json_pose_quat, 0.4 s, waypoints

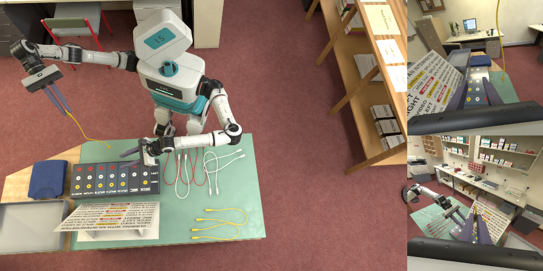R 526 -202 576, 47 73 -50, 84 -54 0, 10. L 573 -22 267, 46 -74 -50, -85 -53 0, 44. Base. Camera 780 437 1507, -35 -11 -93, -36 93 2
{"right": {"position": [0.526, -0.202, 0.576], "rotation": [0.241, -0.759, -0.416, -0.440], "gripper": 0.010}, "left": {"position": [0.573, -0.022, 0.267], "rotation": [0.243, 0.757, -0.420, 0.438], "gripper": 0.044}, "base": [0.000, 0.000, 0.000]}

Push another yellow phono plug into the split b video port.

{"right": {"gripper": 0.000}, "left": {"position": [0.583, -0.040, 0.258]}}
